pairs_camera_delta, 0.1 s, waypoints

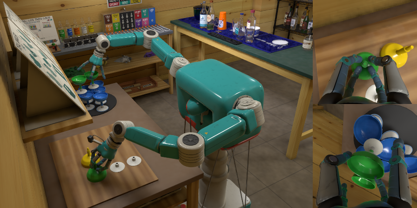R -397 -185 1747, -41 82 40, 14 49 -86, 76, tips 0 -47 123, 83 0 119, 0 43 123, -79 0 121. L -256 258 1202, -59 74 32, -66 -67 34, 25, tips 0 19 123, 17 0 123, 0 -19 123, -19 0 123. Base. Camera 871, -5 -87 -49

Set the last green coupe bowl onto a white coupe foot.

R: position x=+0 y=+0 z=+1 rotation rx=+0.0 ry=+0.0 rz=-0.1 grip=-14 thumb thumb_x=+0 thumb_y=+1 thumb_z=+0 index index_x=+2 index_y=+0 index_z=-1 middle middle_x=+0 middle_y=-1 middle_z=+0 ring ring_x=+0 ring_y=+0 ring_z=+0 | L: position x=-1 y=+0 z=+1 rotation rx=+0.0 ry=-0.7 rz=+0.1 grip=-8 thumb thumb_x=+0 thumb_y=-4 thumb_z=+0 index index_x=-6 index_y=+0 index_z=+0 middle middle_x=+0 middle_y=+5 middle_z=+0 ring ring_x=+5 ring_y=+0 ring_z=+0 | base forward=-1 left=+0 turn_left=+0.0
